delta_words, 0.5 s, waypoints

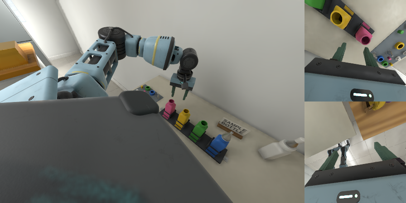R 413 308 -253, 1 100 0, 52 -1 -85, 110. L 148 392 414, -1 100 0, -92 -1 40, 54. Base. Head 58 47. Camera 560, 0 73 69, 100 0 0

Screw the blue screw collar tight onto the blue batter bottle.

R right 0 L left 108 down 65 away 144 ccw 10 B500500500
